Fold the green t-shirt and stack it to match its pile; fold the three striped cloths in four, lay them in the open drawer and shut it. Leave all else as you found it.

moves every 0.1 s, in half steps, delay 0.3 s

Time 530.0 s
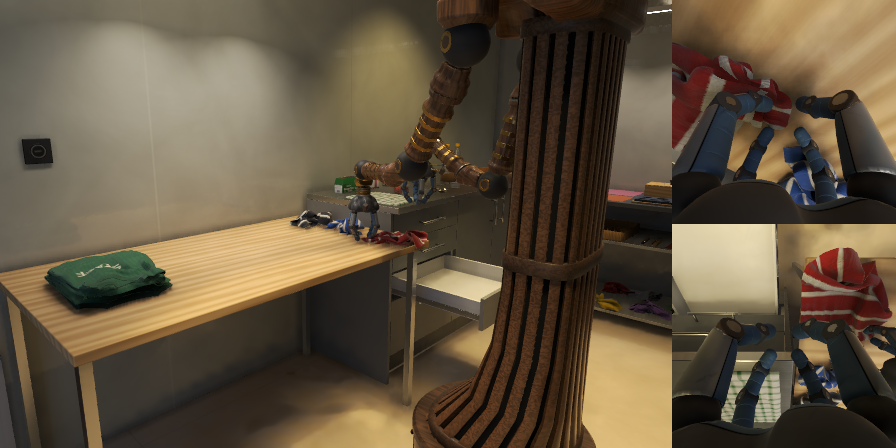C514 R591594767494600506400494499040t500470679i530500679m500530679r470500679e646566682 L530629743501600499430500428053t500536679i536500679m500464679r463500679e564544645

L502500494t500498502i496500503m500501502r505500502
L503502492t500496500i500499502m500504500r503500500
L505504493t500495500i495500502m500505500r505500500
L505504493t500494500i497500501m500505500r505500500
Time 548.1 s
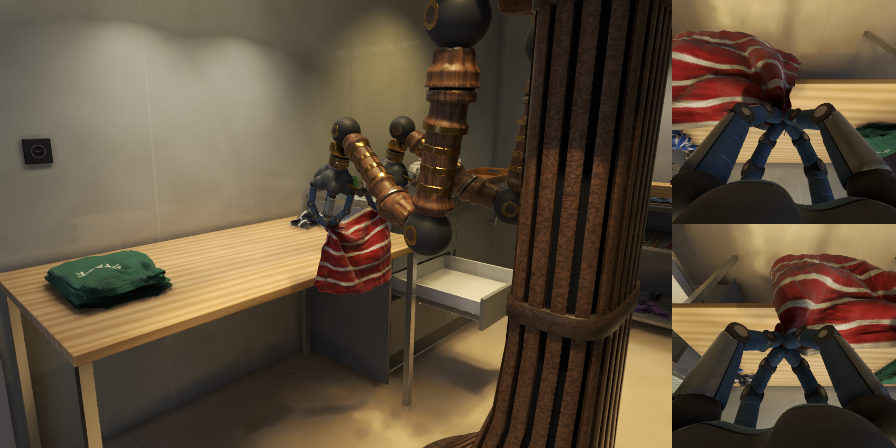C514 R538581648478595522402478497008t500484674i512500672m499512671r490501671e630568587 L492582602478595522498522402004t500511676i514499675m500487676r490503675e553568509

hold
hold
hold
hold
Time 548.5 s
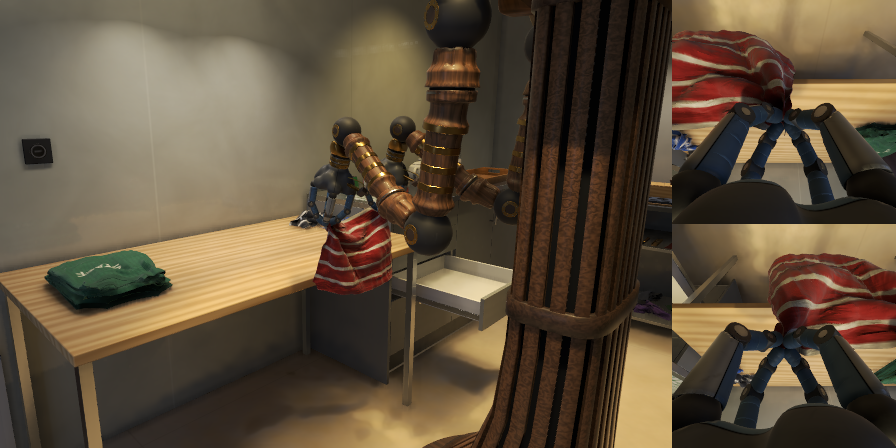C514 R538581648478595522402478497008t500484674i512500672m499512671r490501671e630568587 L492582602478595522498522402004t500511676i514499675m500487676r490503675e553568509

hold
hold
hold
hold
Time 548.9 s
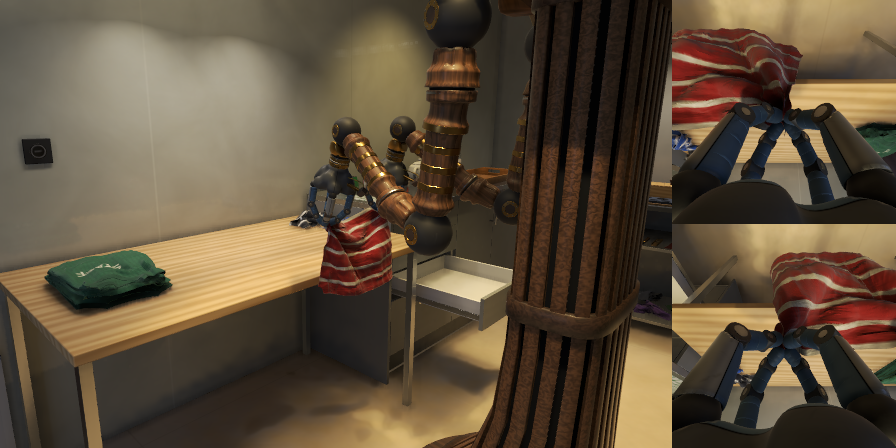C514 R538581648478595522402478497008t500484674i512500672m499512671r490501671e630568587 L492582602478595522498522402004t500511676i514499675m500487676r490503675e553568509

hold
hold
hold
R495520504498500499500 L495520504498500499500
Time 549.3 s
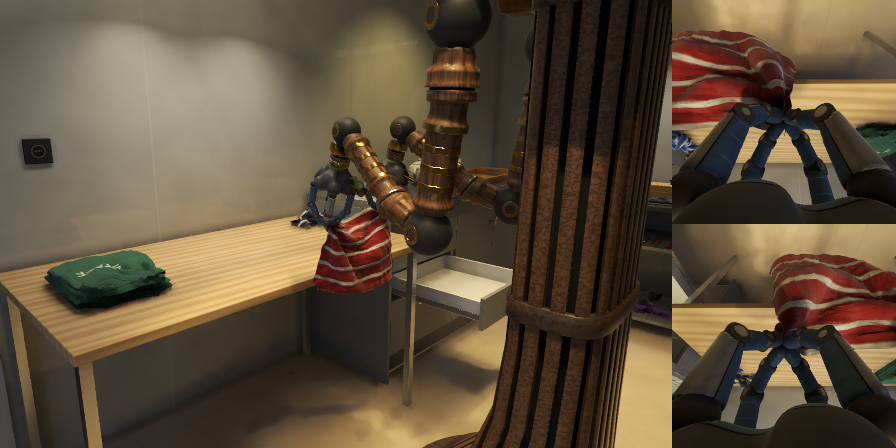C514 R538581648478595522402478497008t500484674i512500672m499512671r490501671e630568587 L492582602478595522498522402004t500511676i514499675m500487676r490503675e553568509

R487542511495500497500 L489540509495500497500
R485550514495500494500 L486548512495500494500
R485548514496498495500 L485548514496500495500
R485546514495498497500 L485548511496498495500
